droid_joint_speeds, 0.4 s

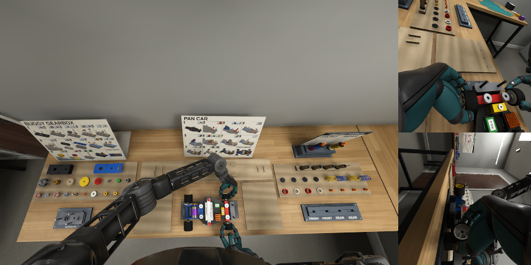R joints -12 48 -99 85 -126 -71 81, 26 -145 49, 87 19 -45, -3 94 35, 39, tips 16 18 124, 24 72 125, 6 72 125, -10 43 56. L joints 25 -2 -75 63 71 -70 -14, 179 -146 49, -73 21 -65, -3 94 34, 40, tips 12 -18 124, 24 -72 125, 6 -73 125, -10 -44 56. Torso joints 656. Base. Head 0 69. Camera 216 0 886, 36 0 -93, 0 -100 0

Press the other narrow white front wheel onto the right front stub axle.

[-0.03, 0.05, -0.01, 0.07, -0.01, -0.02, -0.04, 0.35, -0.003, -0.035, 0.002, 0.001, 0.036, 0.001, -0.001, 0.037, 0.002, 0.000, -0.004, 0.011, 0.03, 0.01, 0.02, 0.06, 0.01, -0.04, 0.05, 0.35, 0.003, 0.036, 0.000, 0.001, -0.038, 0.001, 0.001, -0.036, 0.000, 0.000, 0.006, 0.012, 0.000, 0.000, 0.000, 0.000, 0.00, 0.00]
